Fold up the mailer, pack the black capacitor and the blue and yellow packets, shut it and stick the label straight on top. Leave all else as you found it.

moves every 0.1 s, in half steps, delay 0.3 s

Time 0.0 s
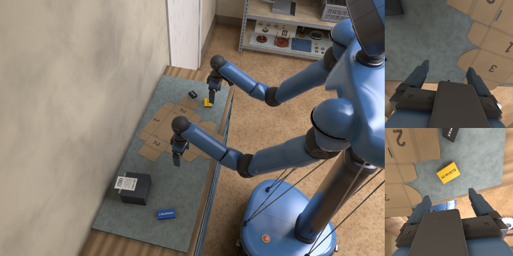C550 R529805561500600500538500593094e596770526 L485805463500600500538500593094e554768427

hold
R500494500 L500494500
R500480500e500482500 L500480500e500482500
R500464500e500464500 L500464500e500464500
R502454499e500456500 L502454499e500456500
R502456499e500458500 L502458499e500458500
R502466499e502462499 L502468499e502462499
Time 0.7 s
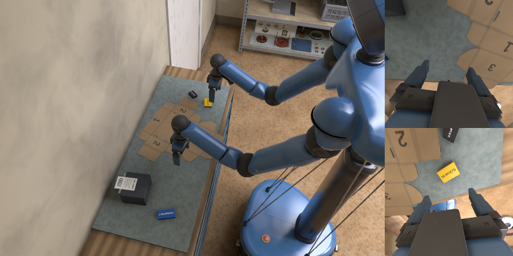C550 R528801561500600500538500593094e596766526 L485801463500600500538500593094e554764427

R500484500e502478499 L500484500e502478499
L500496500
hold
hold
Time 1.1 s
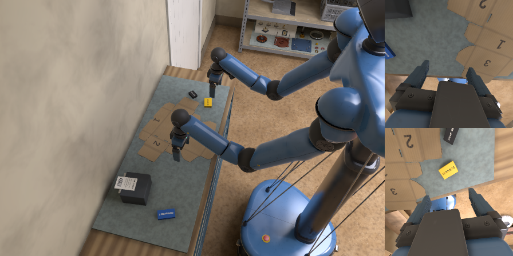C550 R529794561500600500538500593094e597758526 L485794462500600500538500593094e554757427

hold
hold
B503502503
B510506510
B517511517
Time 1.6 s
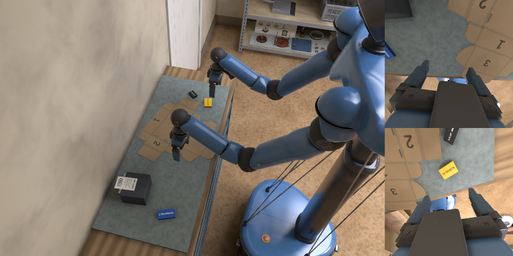C550 R529794561500600500538500593094e596758526 L485794462500600500538500593094e554757427

B523515522
B526518525
B526518526
B522515523
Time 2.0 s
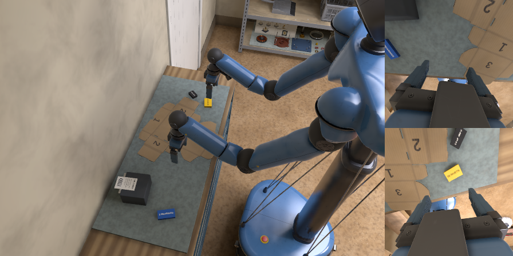C550 R519794556500600500534500594094e585758522 L480793456500600500534500594094e547757422

B516511517
B509506510
hold
hold
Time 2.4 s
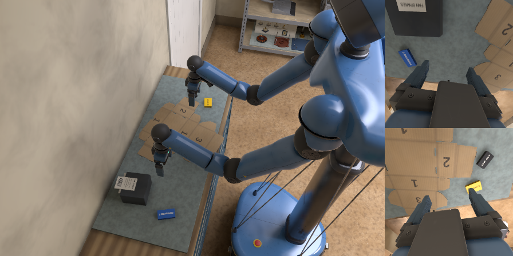C550 R497794543501600500527500596094e568758515 L465795440501600500527500596094e537757412

hold
hold
hold
R484512512502494509460 L514512514503504508460
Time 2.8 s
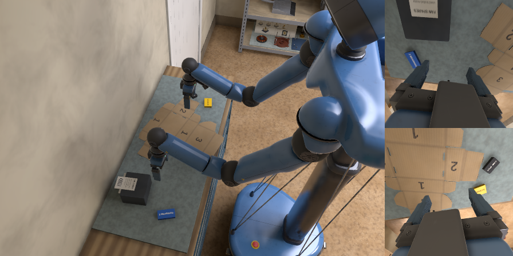C550 R496794542500600500526500597094e567758515 L465794439500600500526500597094e537757412

R474524528502490519460 L534524534508508517460
R466536544501484530460 L556536552511512524460
R456544555501480537460 L570542567514516530500
R451546557503480539460 L577544572515518532500
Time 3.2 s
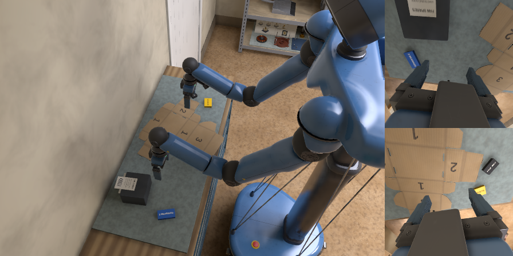C550 R493796544495600501523500597094e568759516 L467796441496600502528499596094e543761411

R449544555503480539460 L577544569516518533460
R450544552504480540460 L575542566516518533460
R451540551505480539466 L574540564518518532460
R457538549506482536500 L572536563518518532463
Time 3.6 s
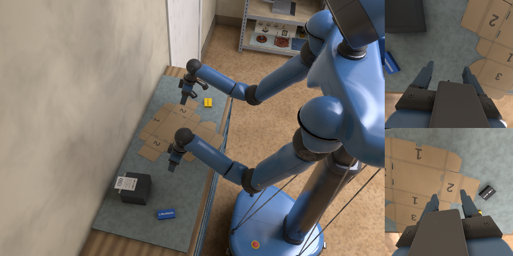C550 R483806555470595498508504600041e571760520 L482805456474596513540498592058e566770406

R462538545504486535500 L569536558516518530500
R477546529503492523500 L551546542512512521500
R491550512503498510500 L529558523507506512500
R497540502 L510548510504504505500
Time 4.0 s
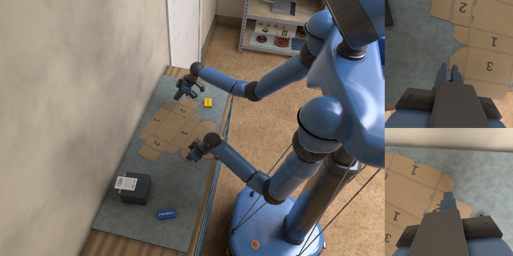C550 R472816567443582494492501600000e571758526 L500815472453583531554500584000e583773396

R498524501 L503530500
L499514498
R500512500
hold
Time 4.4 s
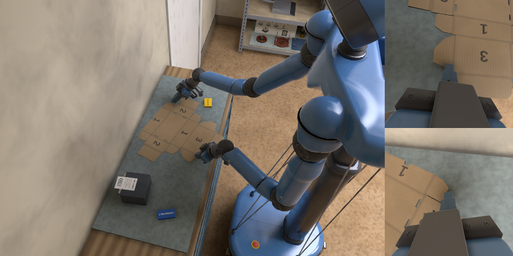C550 R471824569439579495491500600000e570756528 L504824475449578535557500582000e585773393

hold
R499508493 L498510501
R500506487 L497508502
R500504484 L497506505
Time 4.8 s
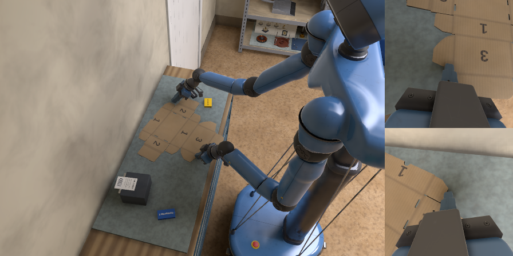C550 R471824569438579495491500600000e570756528 L504824475449578536557500582000e585773393

R500502484 L495504504
R496502475 L491504489
R490502462500500497500 L485502468
R489504445499500493500 L481504444
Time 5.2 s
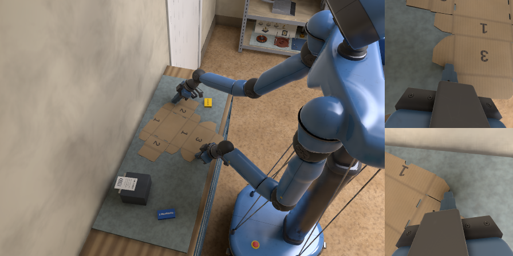C550 R471824567439579495491499600000e571758526 L504824475449579535557500582000e585773394

R497506431500500490500 L476504427
R523506436 L472504423
R552506446499498493500 L469504425
R569508458 L468504436
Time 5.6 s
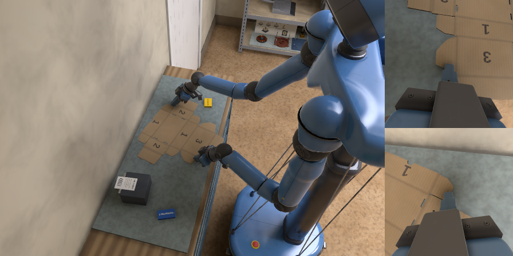C550 R470823558441581495491500600000e572760521 L501824468450579536557499582000e589773390

R573508463499500496500 L466504448
R574508465498500494500 L464504454
R577508465 L462504461
R574508465501500494500 L460504468
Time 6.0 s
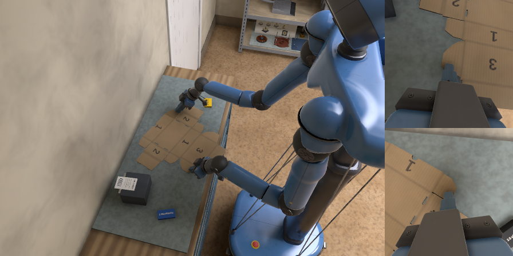C550 R481823548443582496491499600000e586768512 L495824453450579536557499582000e592773389

R572508462 L459504474
R572508459499498496500 L458504479
R571508457498498494500 L456504483
R568508454 L454504490
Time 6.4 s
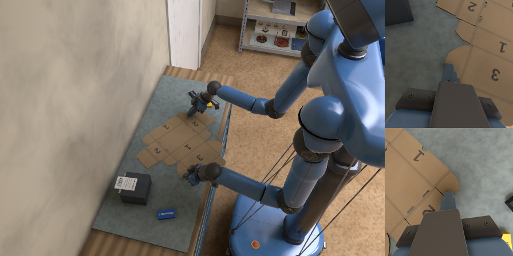C550 R497823541446584496491499600000e601772504 L488824445450579536557499582000e589773392

R566508451499500496500 L456504496
R566508448499500496500 L457504501
R565508446 L457504503
R562508446498500494500 L457504511
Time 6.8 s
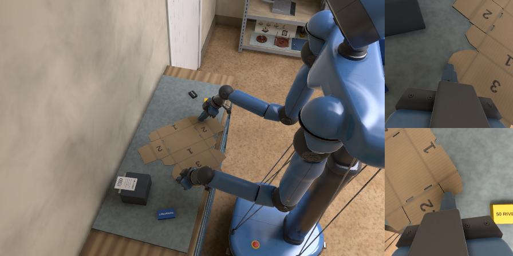C550 R514823530447585496491499600000e616773496 L478824441450579535557499582000e583773394

R562508446 L457504516
R574516442498498494500 L462504520
R587524439 L463504527
R585530436499498493500 L465504533
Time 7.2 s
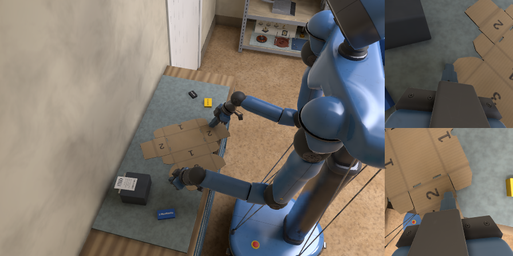C550 R527823519448585496491499600000e631771490 L470824442450579535557500582000e575772397

R566520438499500496500 L467504536
R495500504500500500500 L498502501500500500510
L498502501500500500505
hold
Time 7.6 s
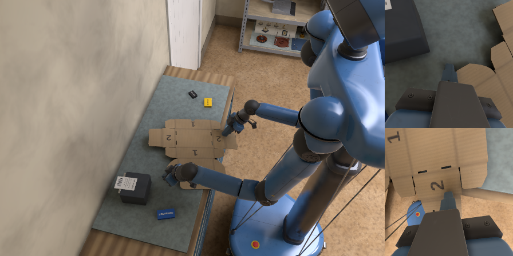C550 R543827507450587496491499600000e650765488 L465823446450579535557500582000e569772399

hold
hold
hold
hold
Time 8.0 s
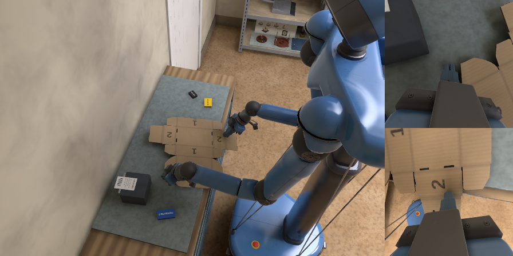C550 R541827509450587496491499600000e646767487 L464824446450579535557500582010e569771399

R498496501 L497492500
R498488501 L496480501
R500480500 L494466502
R500478500 L493460508
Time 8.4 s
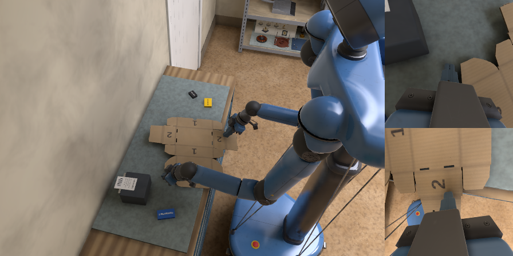C550 R541827509450587496491499600000e646767487 L464824446450579535557500582000e569771399

R501478504499500498500 L491462525
R500476510500502497500 L490472546
R501482517501502494500 L488490566
R503490523499504493500 L489506580
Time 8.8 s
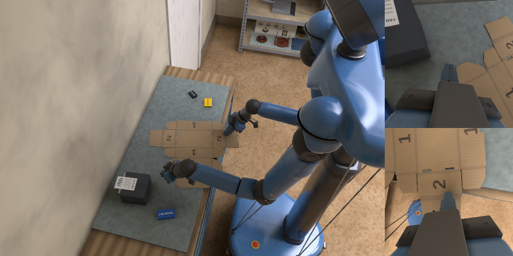C550 R541822509450587496491499600000e646767487 L463816448450579535557500582000e567771400

R502494529498506491500 L490512587
R504498530500504490500 L491514586
R505500532500504490500 L491512586
R505500529500506490500 L492512583
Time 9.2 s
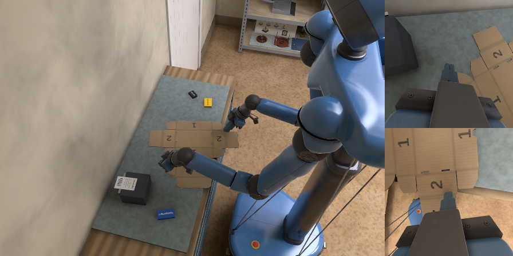C550 R541819515455589497494500600000e642768486 L460815466450579535557500582000e560768407

R504500525501504492500 L492510570
R505500519501502494500 L495508552
R501500512500502497500 L499504528501500502500
hold
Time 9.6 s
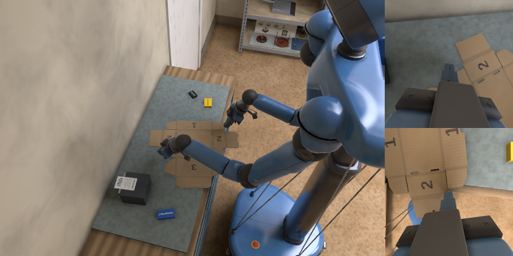C550 R542819520461592498497500600000e636769486 L458818482450579534557500582000e552764417

hold
L499498498
hold
R499512498 L498506501
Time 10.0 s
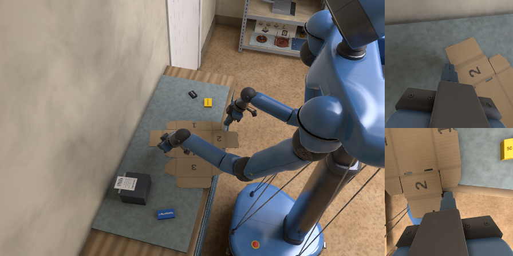C550 R542819523463593499498500600000e635770486 L457819487449579535557500582000e551762419

R499524498 L500514500
R499530498 L499518498
R498528497 L499518498
R499522498 L497514500
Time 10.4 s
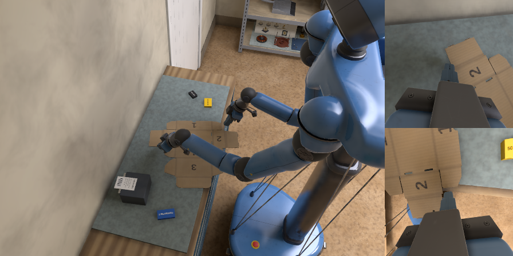C550 R542821522463593499498500600000e635770486 L457820487449579535557500582000e550762419

R499512498 L498508501
R493504495 L505502503
R491498489 L509500508
R504498482500498500500 L509500511
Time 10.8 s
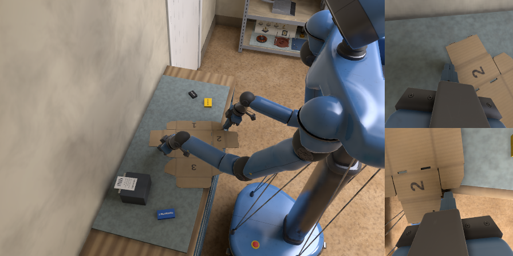C550 R542826522463593499498500600000e635770487 L457823487449579535557500582000e550762420

R520502474502498499500 L507500515
R532508460500498497500 L507500522
R536510446500498497500 L512500529
R536512439500496497500 L516500533
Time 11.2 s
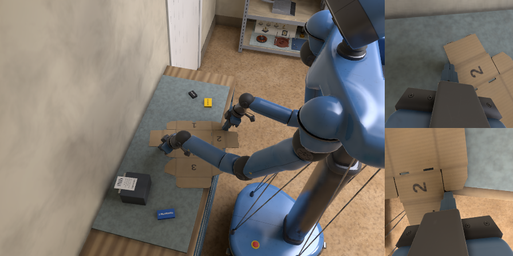C550 R542826519463593499497500600000e638769487 L458824489449579535557500582000e550761421

R533512436 L519502534
R529508437499498498500 L523502535
R528504435499496496500 L526502536
R525500435499496496500 L529500533
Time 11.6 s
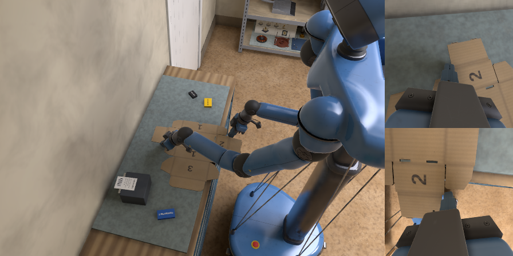C550 R550829507465594499495499600000e649765491 L461823495449579535557500582000e550760424

R520500436 L532500534
R518500435498496497500 L532500534
R515500438499496496500 L532500534
R509500450 L527500527
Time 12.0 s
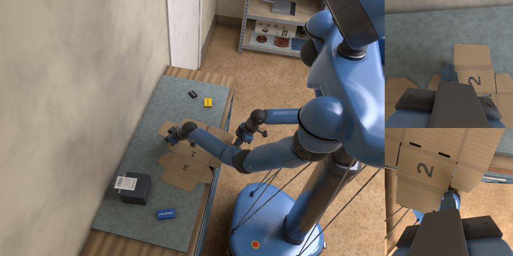C550 R556829492467594498493499600000e654763504 L467824503449579535557500582000e552760428

R504502463499498498500 L519500518
R502500480 L510500510
L504500502
hold
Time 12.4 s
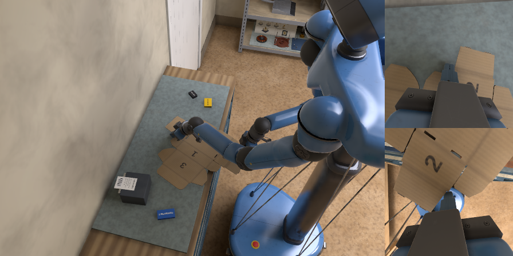C550 R559830480469595498491499600000e649764514 L473824509449579535557500582000e554759430

hold
R506486501500500500510 L505484491502500496521
R513472500500500500519 L515470480505494491530
R518460501 L527474466521476471500
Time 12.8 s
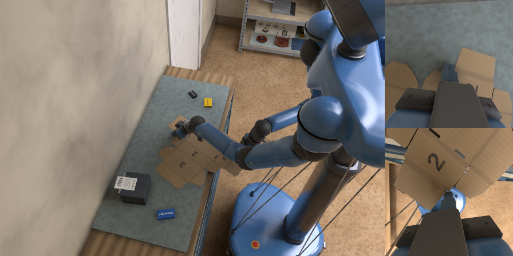C550 R559830479469595497491500600000e649764514 L474824510449579535557500582000e554759430

R524454504499500498527 L536486459536456452533
R522468515493502495500 L539492456541448442500
R517490528488504491513 L541494458544446440510
R509502531485506491500 L541494458546446439500
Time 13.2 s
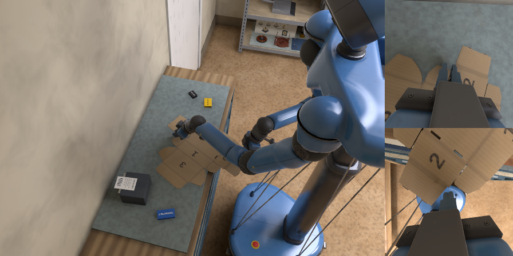C550 R562823479469595497491500600015e652762517 L478819505457582538544482588026e558764422

R509506531485506491508 L539492459545446437503
R508506529484508490500 L539492459543448438500
R505506529483508488500 L539492459543448438500
R502508529482508486500 L538492457545446437500
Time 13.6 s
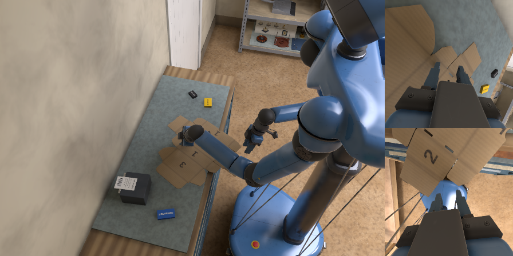C550 R565821486475596488495511599043e659761504 L488817494479581555482441579046e563769411

R498508527478510485500 L537490456545446437500
R493508523471514482500 L538492455545448437500
R488508520467516480500 L538492455545448437500
R477508513463518478500 L537492453545448437500
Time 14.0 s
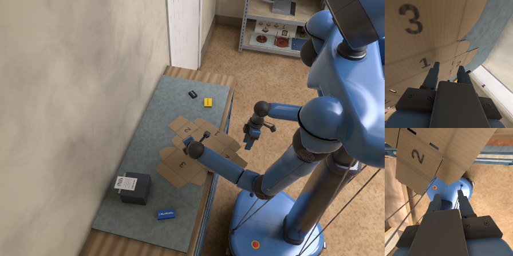C550 R566822491483596477502524597043e653764488 L496815486487568572433440545046e573772401

R468508505458520479500 L536494452546450436500
R463508508456522486500 L534496453546452436500
R462506517456524496500 L533496451545452434500
R467504529459524509500 L533496448546454433500
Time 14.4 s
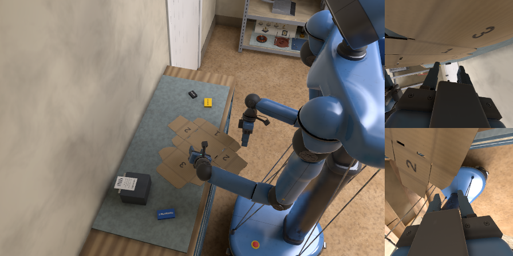C550 R562824495492588453519548586043e635770485 L505813475483547587403475495046e589773392

R470504536464526518500 L533498448548456432500
R473504544467526523500 L530498448548456432500
R477504546470526526500 L528500448548456434500
R478504543472526529500 L528500448548456434500
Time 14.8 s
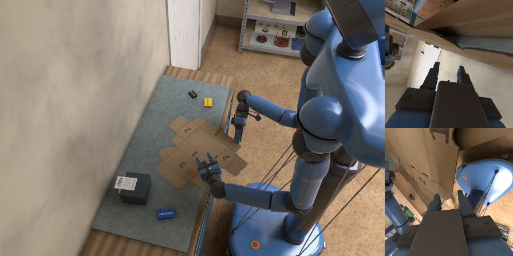C550 R554825500481568429532573561043e623772488 L512813464469526591414533462046e604771388

R476502534471524531495 L528502448549458433500
R473500508469518529500 L526506446551460432500
R470498485468512528491 L525512447550462438500
R471496472469508525500 L521534458545472457500
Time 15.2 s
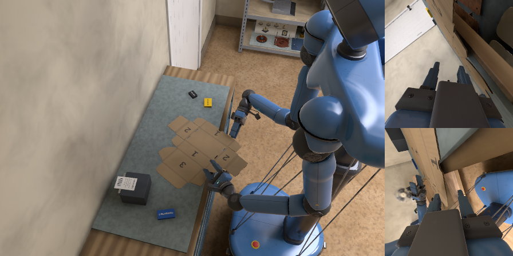C550 R549826509455542422524590535043e616773493 L519813453449514585458582461046e619766385

R473496473470506521500 L515554473537482479500
R478498479480504516500 L504552486525490496500
R486500486486502511500 L499538496514496504500
R494500492 L499518498
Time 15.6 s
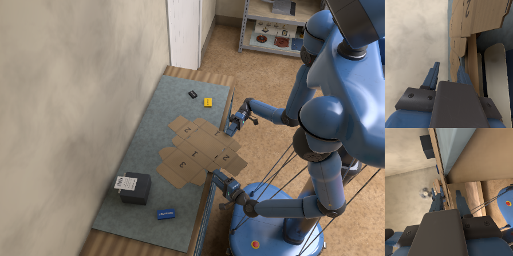C550 R543826506442512419507599510034e612773499 L524818443434508575501600491046e623765384

R500500497498500501497
R502498499500500500497
hold
R500500500 L500500500
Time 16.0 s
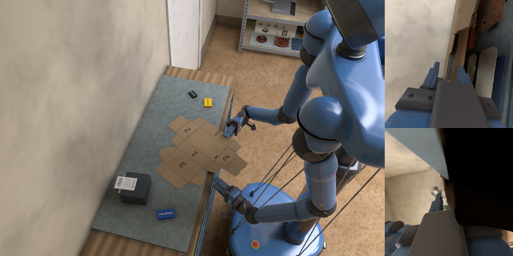C550 R540826503440500420500600500034e611773501 L524825441431500573501600500046e618767386

hold
hold
hold
hold
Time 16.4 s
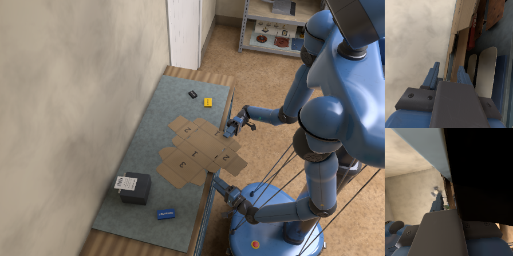C550 R540825503440500420500600500031e611773501 L524825441432500573501600500046e618767386

R500500500500500500469
hold
hold
hold
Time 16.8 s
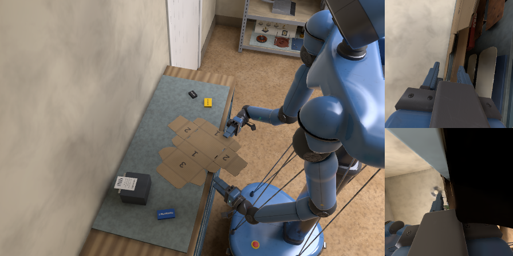C550 R540826503440500420500600500031e611773501 L524825441432500573500600500046e618767386

hold
hold
hold
hold
hold
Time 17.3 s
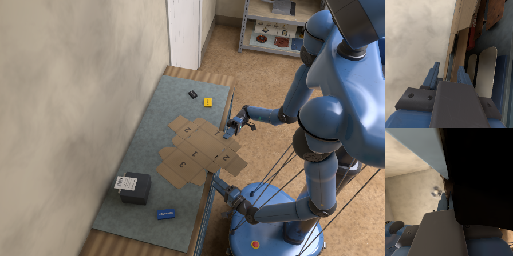C550 R540825503440500420500600500007e611773501 L524825441432500573500600500046e618767386

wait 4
R500500497
R501500494500498500500
R502500486500494500500
R503500478500490500500
R503500472500486500500
R502500468500486500500
